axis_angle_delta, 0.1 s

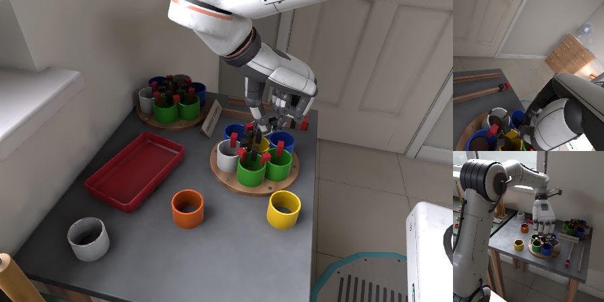R 519 -46 105, -5 -4 -100, -76 -65 7, 1, tips 22 51 176, 23 81 177, 9 64 89, -15 61 80, -31 59 73. Base. Camera 432 476 493, 25 -70 -67, -93 -37 5

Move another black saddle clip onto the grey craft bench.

position: 0.0 -2.1 0.1; rotation: -0.01 0.01 1.00 8.9; gripper: 0.0; thumb: 0.3 2.2 -0.7; index: 0.4 -2.1 -0.8; middle: 0.0 0.0 0.0; ring: 0.0 0.1 0.0; little: 0.1 -0.1 0.0
base: 0.0 0.0 0.0
